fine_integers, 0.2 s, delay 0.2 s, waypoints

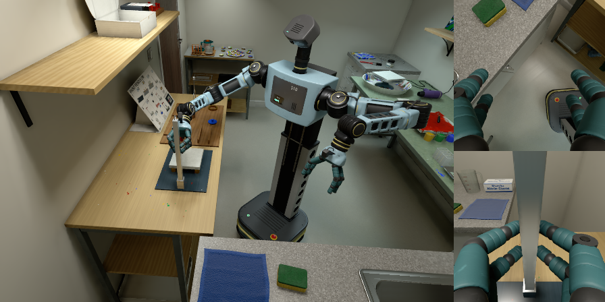R 679 -110 229, 67 68 -28, 71 -70 1, 13, tips 19 -14 129, 19 15 130, -19 15 130, -19 -15 130. L 402 389 240, 42 -3 -91, -9 -100 0, 99, tips 19 58 131, 19 -57 131, -19 -58 131, -19 58 131. Base. Camera 1132 662 886, -55 -58 -60, -74 67 4
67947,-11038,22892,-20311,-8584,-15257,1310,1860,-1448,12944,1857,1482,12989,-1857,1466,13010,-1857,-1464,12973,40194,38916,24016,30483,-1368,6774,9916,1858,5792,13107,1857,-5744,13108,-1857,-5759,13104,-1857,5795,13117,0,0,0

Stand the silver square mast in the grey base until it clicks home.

67930,-11107,22119,-20187,-8473,-15274,0,1860,656,11941,1857,-2214,10393,-1857,-2329,10311,-1857,2046,10768,40168,38854,24047,30518,-1410,6614,9985,1858,5774,13142,1857,-5776,13100,-1857,-5776,13100,-1857,5845,13142,-6,7,9
